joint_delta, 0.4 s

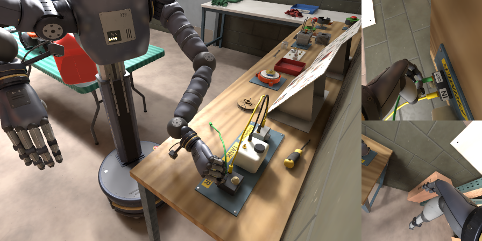R joints -26 121 19 115 82 -42 51, 520 -342 272, 0 0 -100, 100 0 0, 96, tips 15 -12 123, 21 106 124, 4 106 125, -13 107 122, -28 104 102. L joints 58 7 -90 62 -21 -63 32, 718 58 70, 67 66 -36, -73 67 -12, 0, tips 13 -39 105, 19 -53 109, 7 -45 63, -10 -43 56, -22 -42 51. Torso joints 766. Base. Camera 977 -294 626, -64 43 -63, 56 83 0

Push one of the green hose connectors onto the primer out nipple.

R508496498505500496500500 L508514509540520480470501t505491495i503514491m500500501r500500500l500500500 B500500500
